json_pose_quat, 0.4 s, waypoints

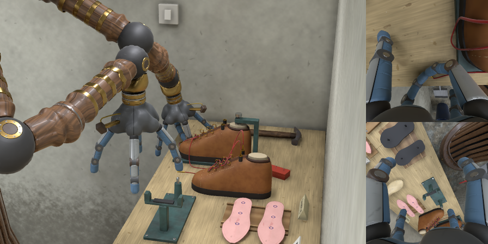R 467 -260 1074, 0 0 -100, 0 100 0, 195, tips 0 -110 179, 109 0 179, 0 109 179, -109 0 179. L 620 462 806, 23 8 -97, 33 -94 0, 0, tips 0 7 163, 122 0 175, 0 -9 164, -120 0 176. Base. Camera 549 -1653 1790, 3 92 -39, 100 -3 -1
{"right": {"position": [0.467, -0.260, 1.074], "rotation": [0.001, 0.000, -1.000, -0.001], "gripper": 0.195, "thumb": [0.000, -0.110, 0.179], "index": [0.109, 0.000, 0.179], "middle": [0.000, 0.109, 0.179], "ring": [-0.109, 0.000, 0.179]}, "left": {"position": [0.620, 0.462, 0.806], "rotation": [0.021, -0.978, -0.168, -0.119], "gripper": 0.000, "thumb": [0.000, 0.007, 0.163], "index": [0.122, 0.000, 0.175], "middle": [0.000, -0.009, 0.164], "ring": [-0.120, 0.000, 0.176]}, "base": [0.000, 0.000, 0.000]}

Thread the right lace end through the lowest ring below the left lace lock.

{"right": {"rotation": [0.001, 0.000, -1.000, 0.000]}, "left": {"position": [0.629, 0.464, 0.805], "rotation": [0.021, -0.978, -0.168, -0.121], "thumb": [0.000, -0.008, 0.150], "index": [0.129, 0.000, 0.170], "middle": [0.000, 0.016, 0.141], "ring": [-0.119, 0.000, 0.176]}}
